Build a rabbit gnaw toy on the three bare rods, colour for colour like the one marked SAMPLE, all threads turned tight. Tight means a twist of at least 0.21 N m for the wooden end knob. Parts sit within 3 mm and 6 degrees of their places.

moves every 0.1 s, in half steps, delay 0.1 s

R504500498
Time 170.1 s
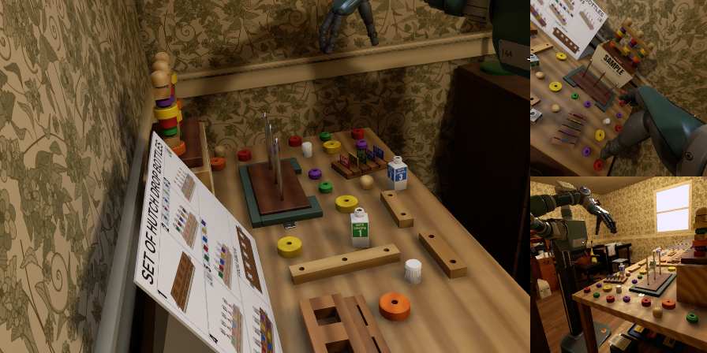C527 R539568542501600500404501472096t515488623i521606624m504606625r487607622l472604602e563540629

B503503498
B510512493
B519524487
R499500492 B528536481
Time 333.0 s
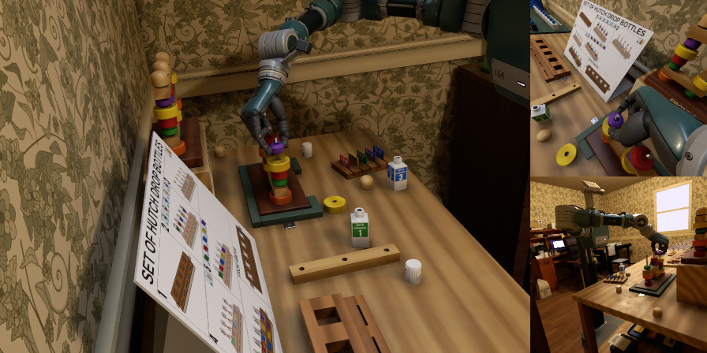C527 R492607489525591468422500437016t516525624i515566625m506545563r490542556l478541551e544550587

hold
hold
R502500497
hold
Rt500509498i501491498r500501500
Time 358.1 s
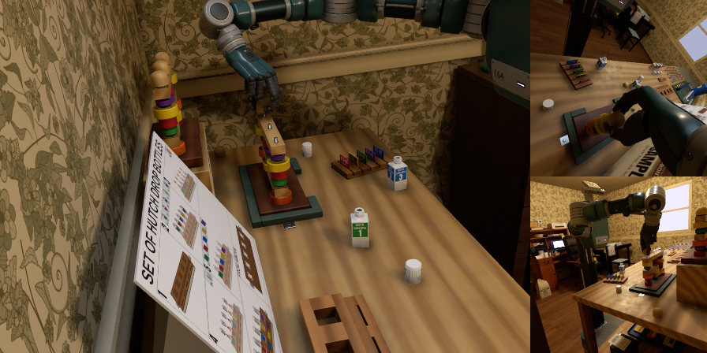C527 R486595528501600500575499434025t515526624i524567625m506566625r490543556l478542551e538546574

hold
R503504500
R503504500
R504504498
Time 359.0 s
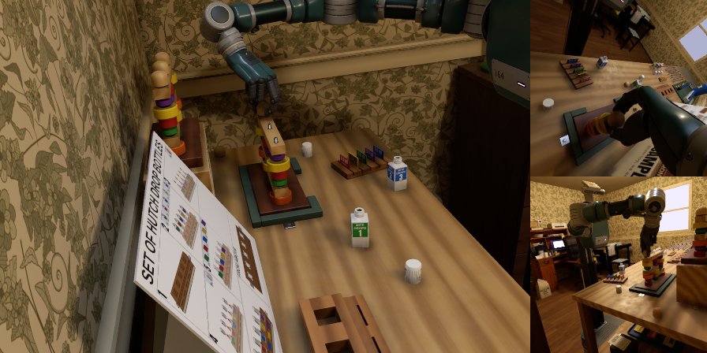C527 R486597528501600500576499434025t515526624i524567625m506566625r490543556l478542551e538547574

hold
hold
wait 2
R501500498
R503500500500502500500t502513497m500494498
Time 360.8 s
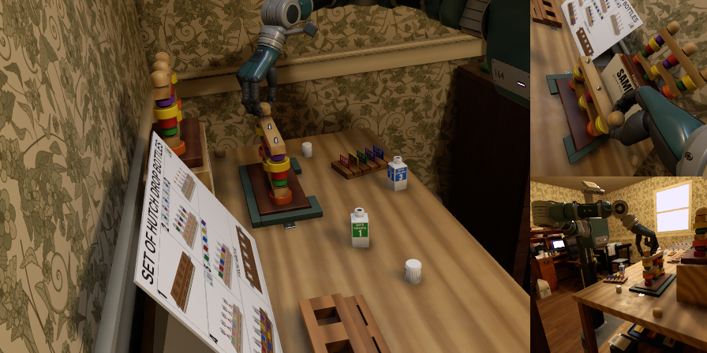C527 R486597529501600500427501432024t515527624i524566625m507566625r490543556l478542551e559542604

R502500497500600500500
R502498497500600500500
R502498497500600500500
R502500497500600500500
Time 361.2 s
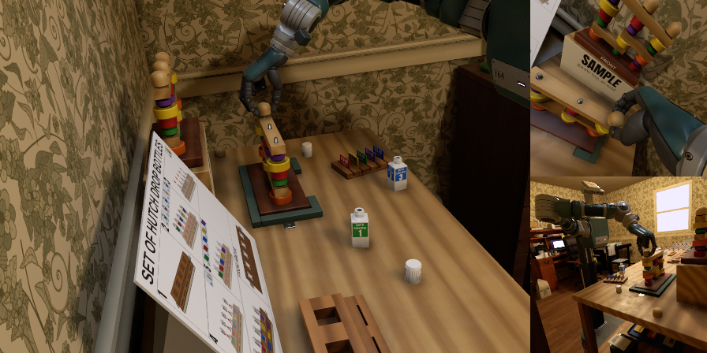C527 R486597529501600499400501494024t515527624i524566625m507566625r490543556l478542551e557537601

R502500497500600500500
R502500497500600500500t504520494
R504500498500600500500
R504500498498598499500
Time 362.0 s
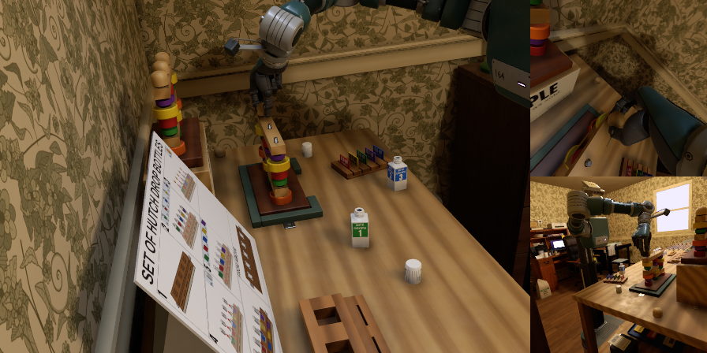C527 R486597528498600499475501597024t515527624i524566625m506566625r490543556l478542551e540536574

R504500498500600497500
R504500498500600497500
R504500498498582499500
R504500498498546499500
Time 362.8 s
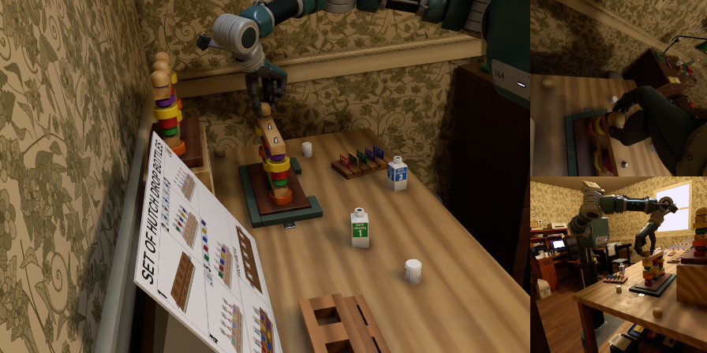C527 R486597528498600500552501585024t515527624i524566625m506565625r490543556l478542551e536536558

R504498498501486498500t499500500i500501500m500501500
R504500498501476498500t499499500i500501500
R503500500500442500500t499499500i500502500m500502500
R503498500500404500500t499498500i500502500m500503500
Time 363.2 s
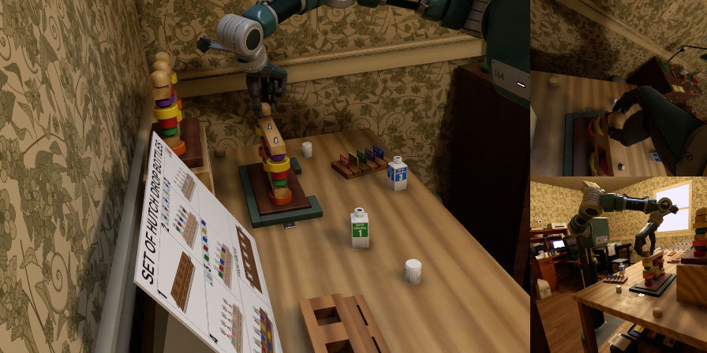C527 R486598529499600501540499592028t515524625i524568625m506567625r490543556l478542551e536533558

R504496498500382500500t500495500i500505500m500505500r500499501l500500501e526466563
R504496498502378501500t500494499i500505500m500506500r500498504l500499504
R503498500502380501500t500496499l501497504
R501500498503380500500t500499500r500499506l500499504e541494591
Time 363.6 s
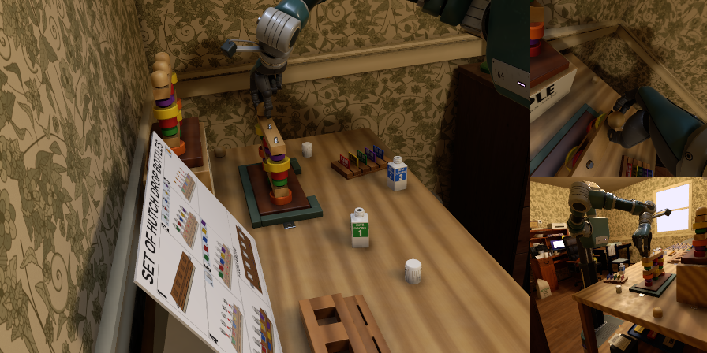C527 R486597529499600500461500592039t515519624i524573625m506573625r490541558l478541553e541527569

R501498498503380500500l500500503
R501496498502380501500r500500504l500500503e552514599
R503498500500382500500i499501500
R503500500500384500500r500500502l501500502e551532583
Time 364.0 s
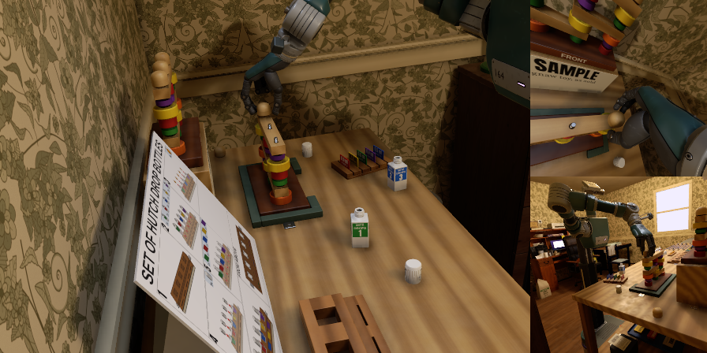C527 R486597528500600500405500532040t515519624i524574625m506574625r490541564l478540557e551527588

R500500500500396500500
R498498499499408502500r500499501l501500501
R498498499499416502500r500499501
R500498500500420500500
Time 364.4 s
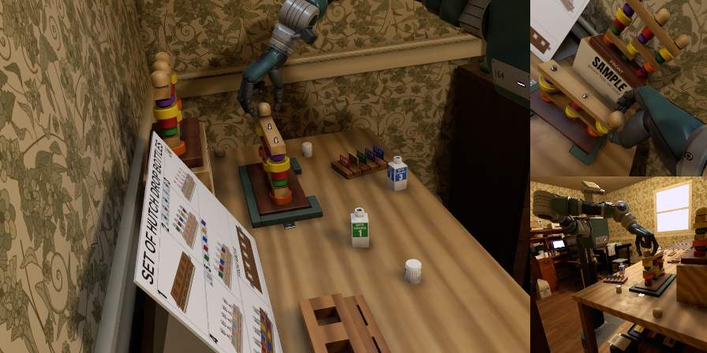C527 R487597528500600501411500455040t515519624i523574625m506574625r490540566l479539559e560535603

R500498500500422500500
R501498498498422499500
R501500498500418500500
R501498498500412500500
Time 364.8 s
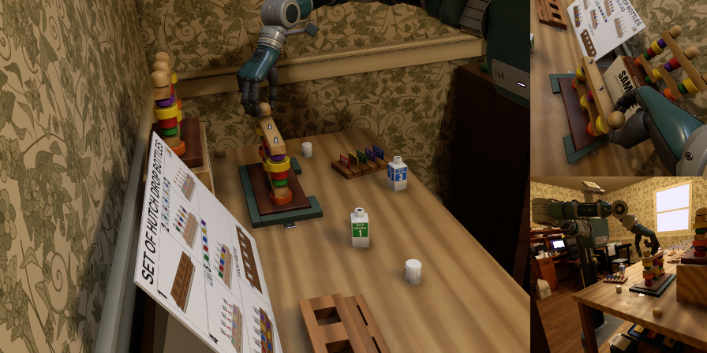C527 R486597528500600500441500419040t515519624i523574625m506574625r490540566l479539559e560540604

R501500498500406500500
R502500497500394500500
R502500497500384503500
R502498497500378503500e433510401
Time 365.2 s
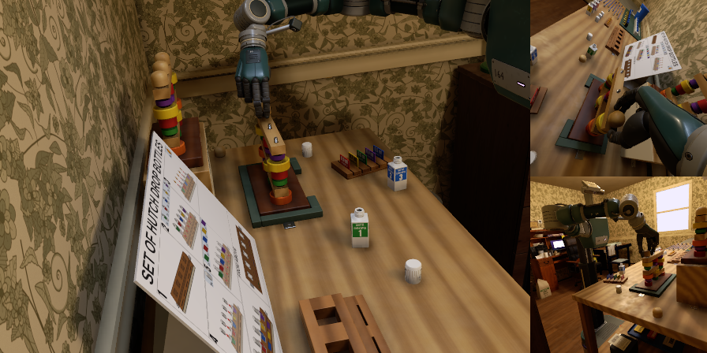C527 R486597529500600500517500401040t515519624i523575625m506574625r490540566l479539559e548549593

R504498498502378501500
R504498498502378501500
R505500496503392500500e454502386
R504498498503434500500
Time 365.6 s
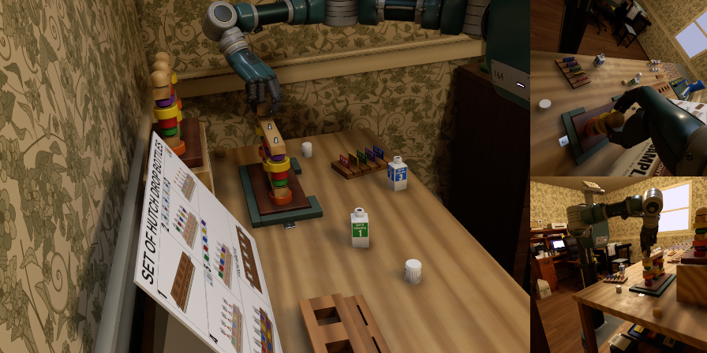C527 R486597528500600498579499439040t515519624i523575625m506574625r490540566l479539559e539549577

hold
R504500505504496501500
hold
hold
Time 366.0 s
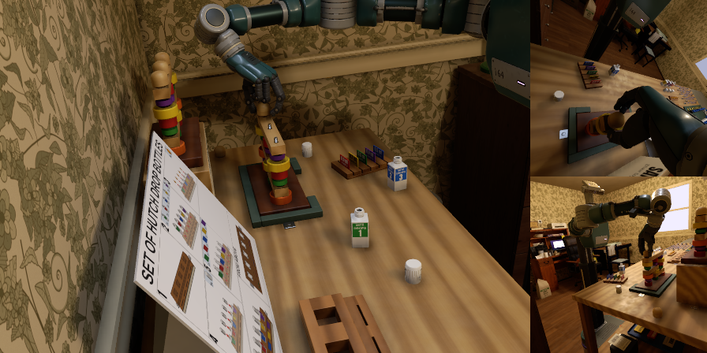C527 R486597529500600499589499455040t515519624i523575625m506574625r490540566l479539559e536549569

hold
hold
R504498498
R505498496
hold
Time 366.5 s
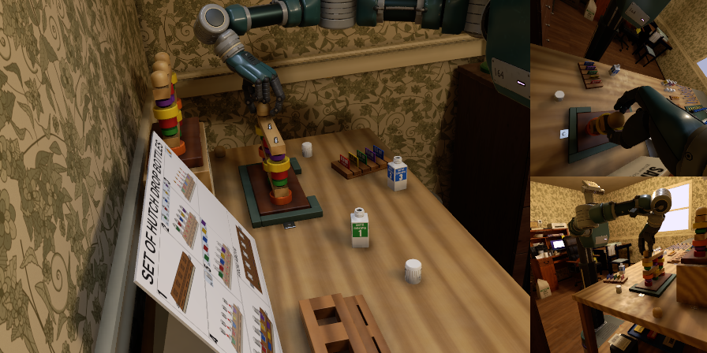C527 R486597528500600499589499455040t515519624i523575625m506574625r490540566l479539559e536549568

hold
hold
Rt500504500i500497500m500497500
R503500500500504500500t500510500i500491500m500491500
R504500498500508500500t500512500i500489500m500489500
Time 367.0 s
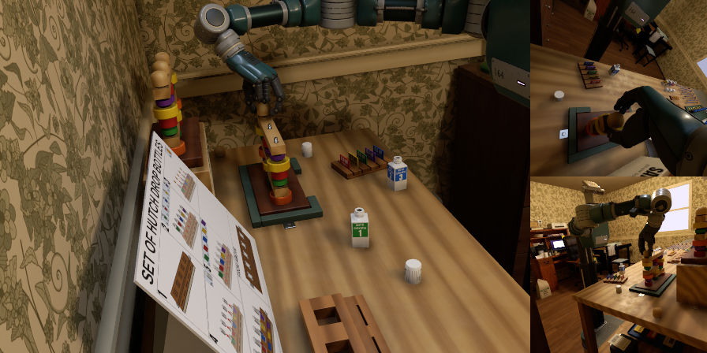C527 R486597528500600499589500455037t515521624i523573625m506572625r490540566l479539559e536549568

R506500499500510500500t500502499i501500500m500500501
R506498499500510500500t501506498i500501499m500502499r500500499
R504500498499512502500t502514496i499498499m500498498r500500497l500500497
R505498496499516502500t502519495i499493498m500493497
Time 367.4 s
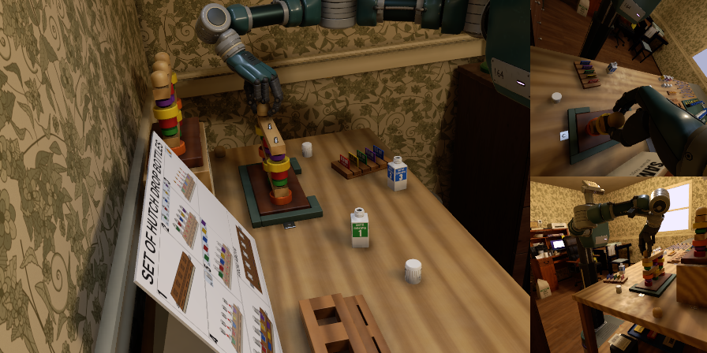C527 R486597528500600499585500448027t515526624i524568625m506568624r490540565l479539558e537549571

R505498496500522500500r500500497
R504498498500536500500t502518495i499491498m500492498r500500497l501501498
R502498497500562500500l501501498
R503498500500586500500r500500497l500501498
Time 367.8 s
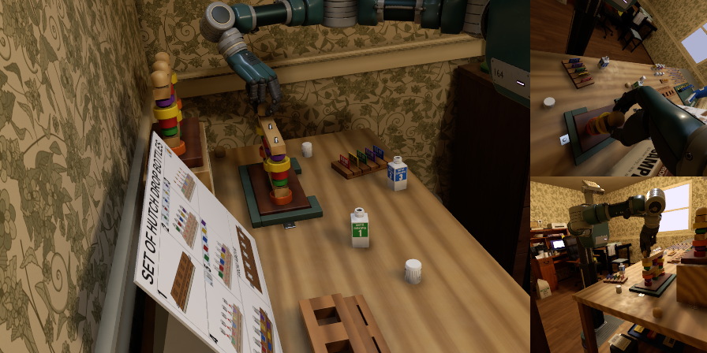C527 R486597528500600500574500432025t515527624i524567625m507567624r490540561l479540555e538549575

R503498500499596502500t502519495r500500497l500500498
R501498498499598502500
R501498498500588500500r500501498l500501498
R502498497498564499500
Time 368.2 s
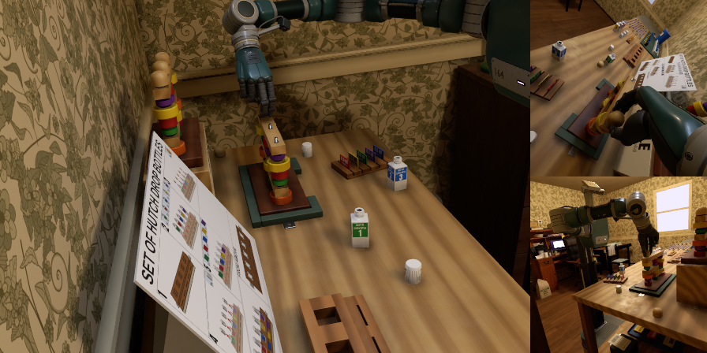C527 R486597529499600501517501401024t515527624i524567625m507566625r490540558l479540553e547551592

R502498497500544500500
R502498497500534500500m499493497r499501499l500501499
R502498497500532500500
R501498498500532500500
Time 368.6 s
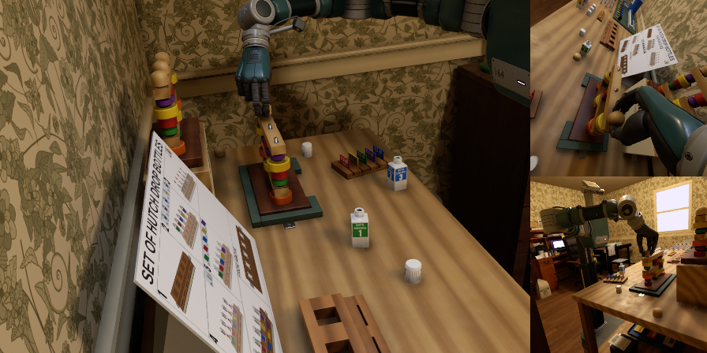C527 R486597529500600501485501401024t514527624i524567625m506566624r490541557l478542551e553550599

R501496498500534500500t503519494r500502499
R501498498500544500500
R503498500500566500500
R504498498502586501500
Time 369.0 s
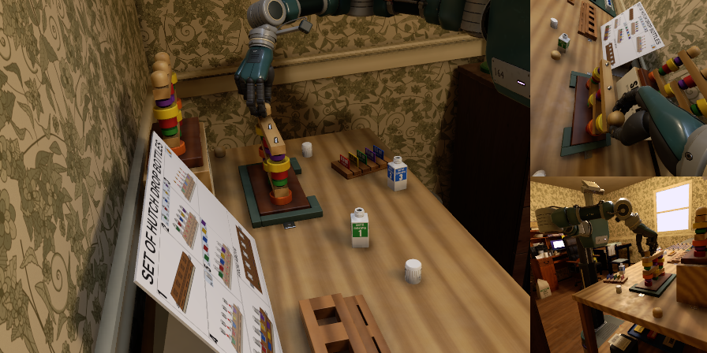C527 R486597529501600501458501409024t515527624i524567625m506566624r490543556l478542551e556549602

R504498498500596500500
R504498498498600499500
R504498498498600499500
R502498497500600500500
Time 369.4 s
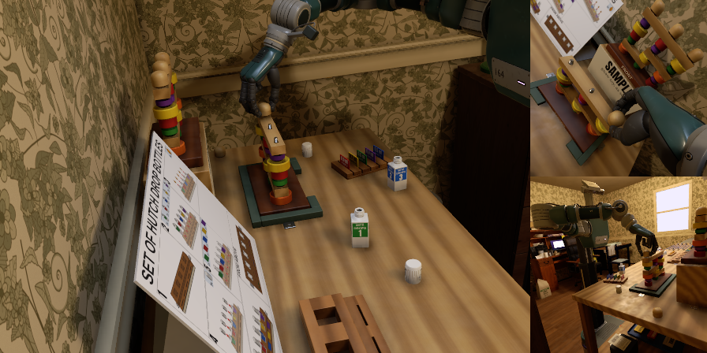C527 R486597529502600500411502455024t515528624i524568625m506567624r490543556l478542551e559545605

R501498498500600500500
R501496498500600500500
R501496498500600500500
R501496498500600500500
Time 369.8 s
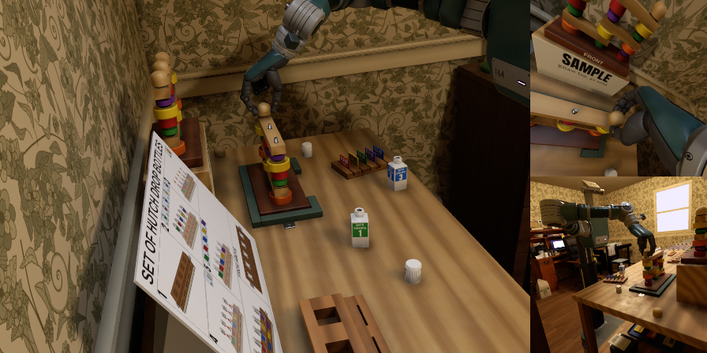C527 R486597528501600499402501521024t515528624i524567625m506567624r490543556l478542551e553542598

R503496500500602500500
R503498500501602498500
R503498500500600497500
R503496500500600497500
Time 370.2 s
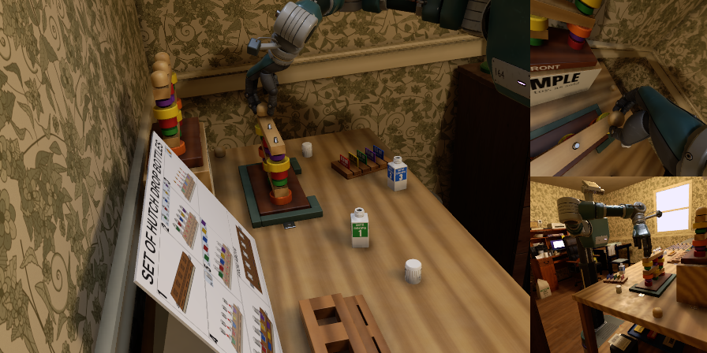C527 R486597528499600498446502584024t514528624i524567625m506567624r490543556l478542551e541542580

R504498501498600499500
R506498499500600497500
R506498499500600497500
R506496499500600497500
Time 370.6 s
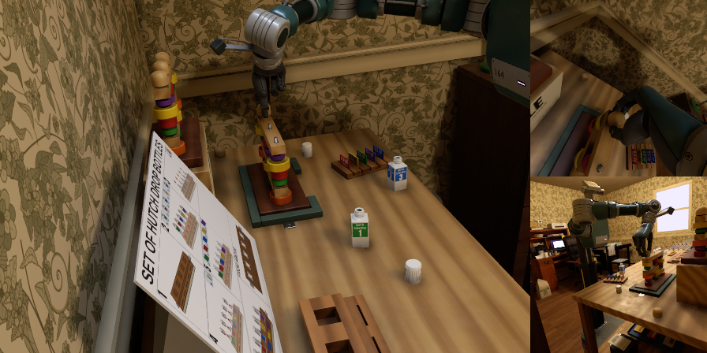C527 R486597528498600498503502600024t514528624i524567625m506566624r490543556l478542551e537543570

R506496499498592499500
R504496501498558499500
hold
R506496499500504500500
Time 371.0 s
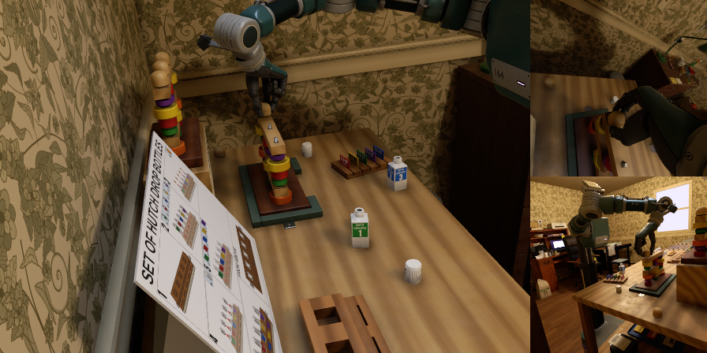C527 R486597528497600499552502585024t514527624i524567625m506566624r490543556l478542551e536537560

hold
hold
R504496501502496497500t502513497i499494499m500495499e502490487
R504496498502492497500t501504500i500498500m500499500e503486485
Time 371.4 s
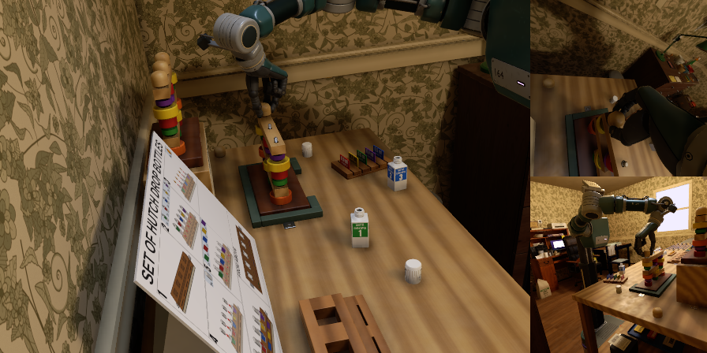C527 R486597528497600500553502585024t515527624i524567625m506566624r490543556l478542551e536536559

R504496498502486497500t500499500i500501500m500501500
R504496498501474498500i500502500m500502500e505480496
R503498500502440501500t499499500i500502500m500502500e513464512
R504498498502404501500t500499499i500503500m500503500
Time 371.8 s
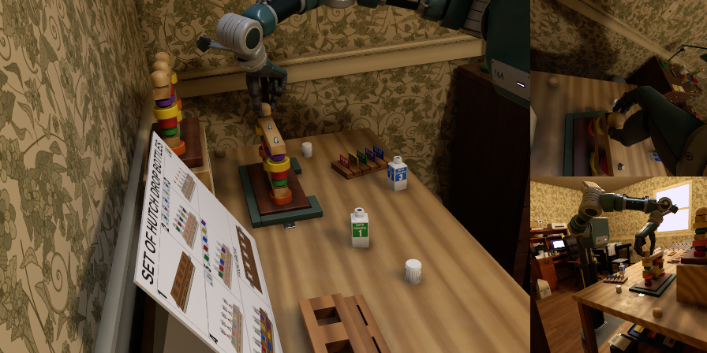C527 R486597529498600501533500594029t515524625i524569625m506568624r490543556l478542551e537530559

R506498499501382498500t500495499i500505500m500505500r500499502l500499501e527466561
R503498500501378498500t500495500r500497503l500498503
R503498500502380501500r500498506l501498506
R501498498502380501500m500502500r500500504l500499503
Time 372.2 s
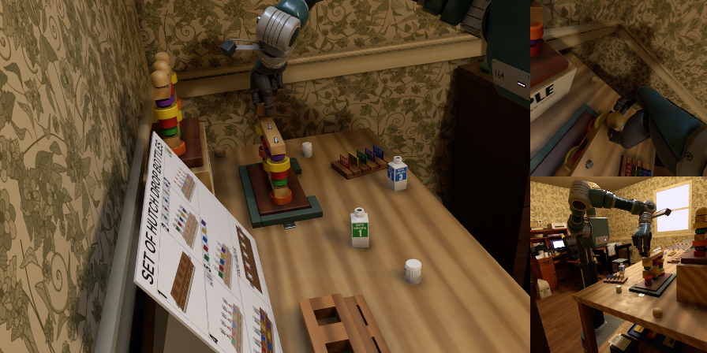C527 R486597529499600500452500588039t515520624i524574625m506573624r490540560l478540554e544525573

R501498498502380501500m500501501r500500503l501498503
R501498498500380500500r500500502l501499503e550522602
R504498498500380500500r500500502
R503498500502384501500r500500502
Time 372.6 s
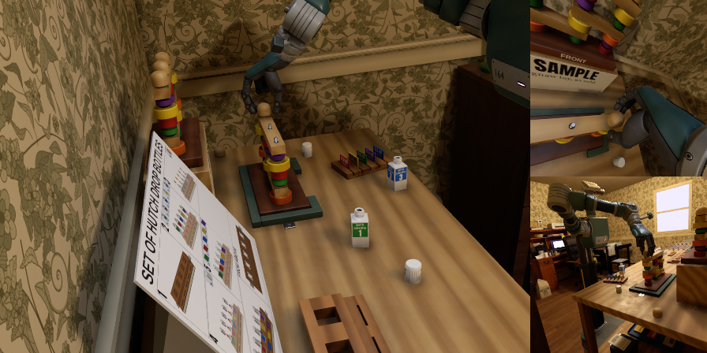C527 R486597529500600499405500532040t515519624i524574625m506574625r490541563l479539558e551527588

R501500498502396501500r500500502l500500501e542534565
R501500498500408500500l500500501
R500498497497416500500r500500501
R500498500497420500500
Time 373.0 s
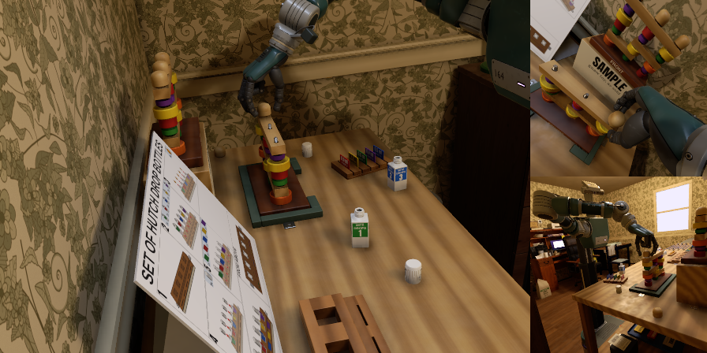C527 R487597528500600501408501462040t515519624i524574625m506574625r490541565l479539559e559533601

R500498500500422500500
R500498500500422500500
R501500498500418500500
R501500498500412500500
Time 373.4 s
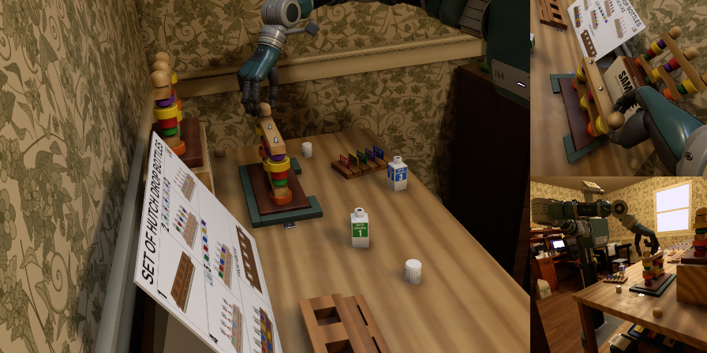C527 R487597529500600500442500419040t515519624i524574625m506574625r490541565l479539560e560540604

R502498497500406500500
R502498497500394500500
R502500497502384501500e437522420
R502500497500378503500
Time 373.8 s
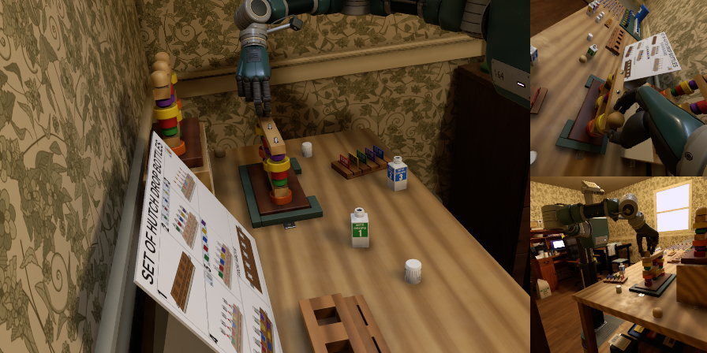C527 R486597529500600500507500400040t515519624i524574625m506574625r490541565l479539560e552547597

R504498498502378501500e436504387
R504500498502378501500
R504498498503392500500
R505498496503434500500
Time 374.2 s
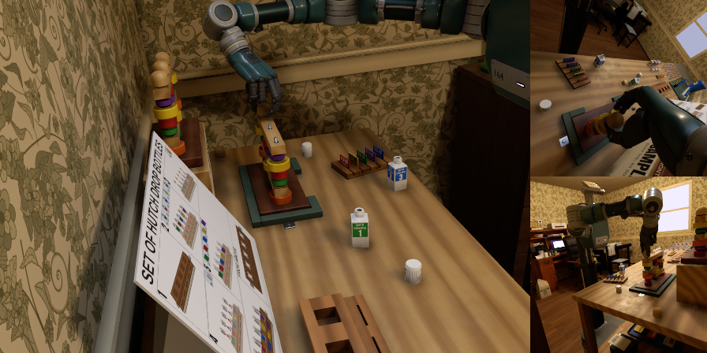C527 R486597528499600498579499439040t515519624i524574625m506574625r490541565l479539560e539549577

hold
hold
hold
hold
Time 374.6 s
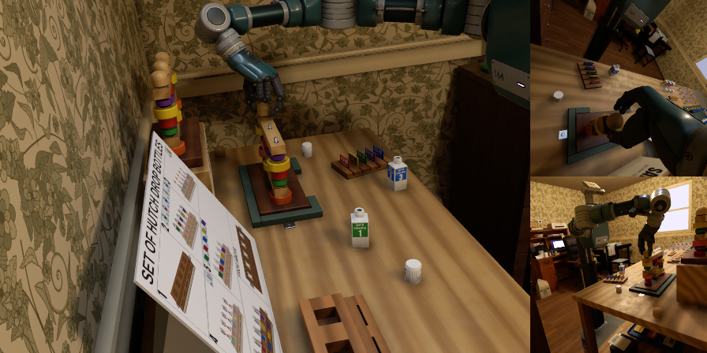C527 R487597528500600498589499455040t515519624i524574625m506574625r490541565l479539560e536549569

Rt500502500i500499500m500499500
R503500500502502501500t500507500i500494500m500493500
R503502500500506500500t500512500i500489500m500488500
R503502500500508500500t500502500i500499500m500499500
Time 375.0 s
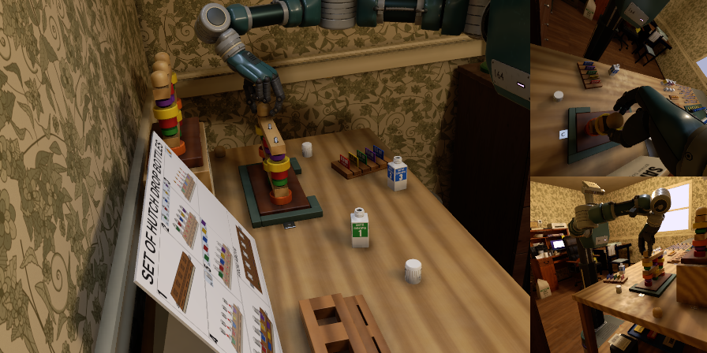C527 R486597528500600499589500454032t515523625i524570625m506570626r490541565l479539560e536549569

R504500498500510500500t501505499i500501500m500501499r500500499l500500499
R504500498500512500500t502512496i499498498m500498497r500500497l500500497
R504498498500514500500t502519494i499493498m500493497l501500497
R506498499500518500500r500500497
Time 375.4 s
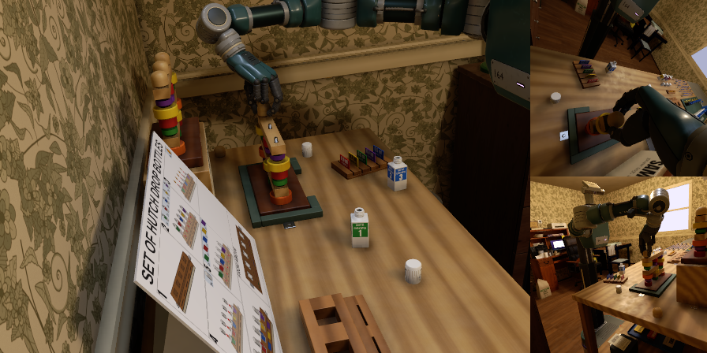C527 R486597528500600499585499447026t515527624i524568625m506567624r490541563l479539558e537549571

R506498499500526500500t502518495i499491498m500492498r500500497l501501497
R504498498500548500500
R504498498500574500500t503517495r500500497l500500498
R503498500499592502500t503518495r500501497l500500498
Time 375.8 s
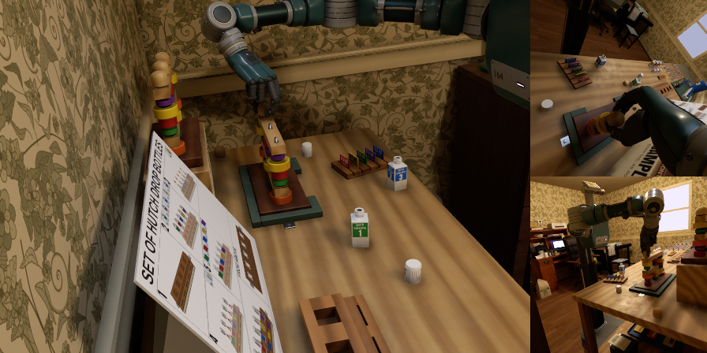C527 R486597529500600500569500427024t514527624i524567625m506566624r490541560l479540554e539550576

R503498500499598502500
R503498500500600500500
R502496497500600500500i499492498r499501498l500501498
R502498497500600500500
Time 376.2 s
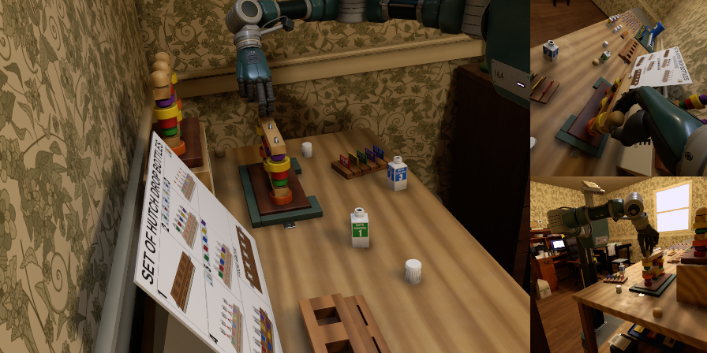C527 R486597529500600501508501400024t514527624i524567625m506566624r490541558l479540553e548551593

R502498497499600502500
R501498498499598502500
R502496497500598500500
R502498497498598499500
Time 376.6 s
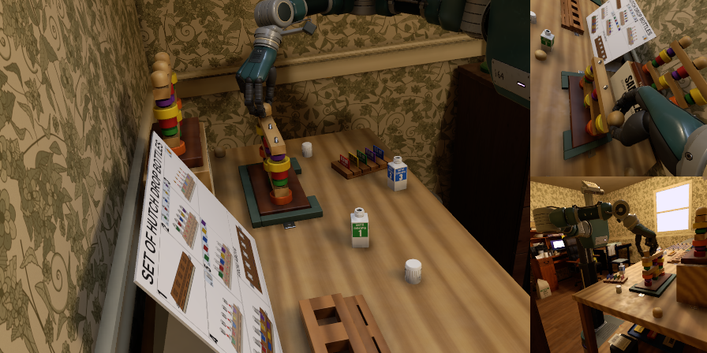C527 R486597529500600501442501418024t514527624i524567625m506566624r490542556l478541551e558549604

R502498497497600500500
R502496497500600500500
R501496498500600500500
R501496498500600500500
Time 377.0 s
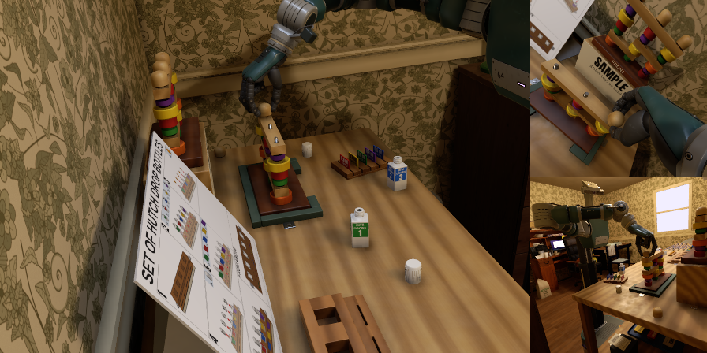C527 R487597529501600500404501474024t514527624i524567625m506566624r490542556l478541551e559545604

R501496498500600500500t505518495r500501499l500501500
R501496498500600500500
R501496498500600500500
R502496497500602500500
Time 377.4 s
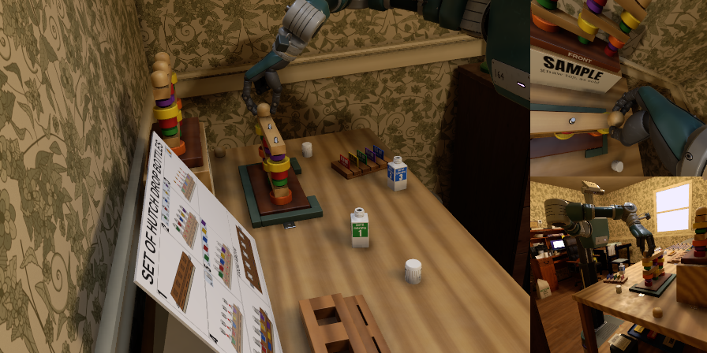C527 R486597529500600498409501541024t515527624i524567625m506566624r490543556l478542551e550542594

R504496498500602497500
R503496500500600497500
R503496500500600497500
R504498498501600498500
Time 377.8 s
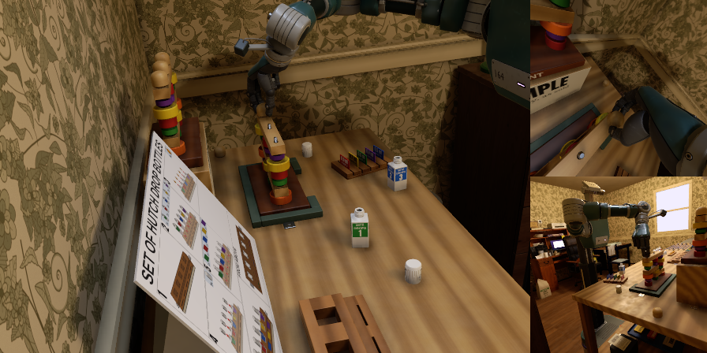C527 R486597529499600498456502590024t515527624i524567625m506566624r490543556l478542551e541543580

R506498499501600498500
R506498499498600499500
R503496500498600499500
R503496500498586499500
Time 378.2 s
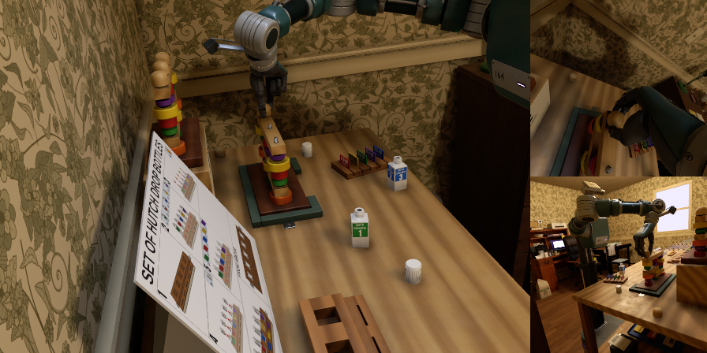C527 R486598528498600499532502595024t515527624i524567625m506565624r490543556l478542551e536538563

R503496500501550498500
R504496501500518497500
R504496501498504499500
hold
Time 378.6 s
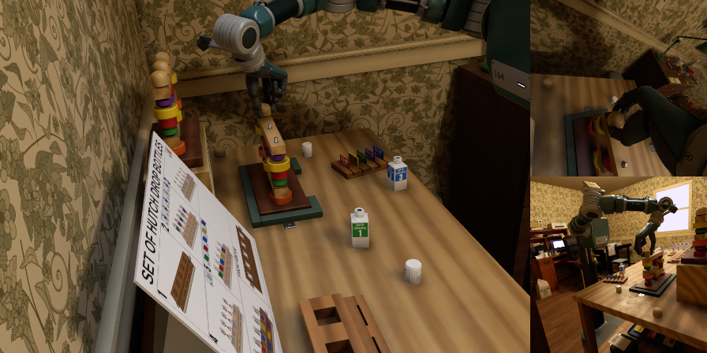C527 R486597528498600500552501585024t515527624i524567625m506566624r490543556l478542551e536536559

hold
R503496500501496498500t501511497i499496499m500496499e501488488
R503496500502492497500t500502500i500499500m500499500e502482484
R503496500502486497500t500499500i500501500m500501500
